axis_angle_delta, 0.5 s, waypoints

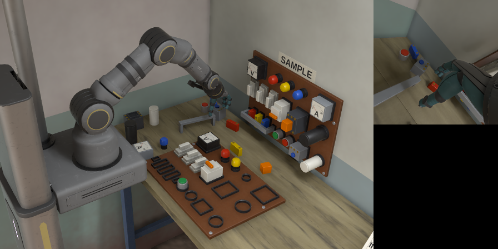R 600 121 88, -3 10 -99, 97 23 -1, 72, tips 13 -3 104, 17 81 105, 3 82 105. Base. Camera -361 -1138 1081, 45 70 -56, 84 -54 0

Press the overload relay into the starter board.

position: 5.2 6.5 -1.9; rotation: -0.82 -0.28 0.49 6.8; gripper: 7.2; thumb: 0.1 0.0 0.0; index: 0.0 0.1 0.0; middle: 0.0 0.0 0.0
base: 0.0 0.0 0.0
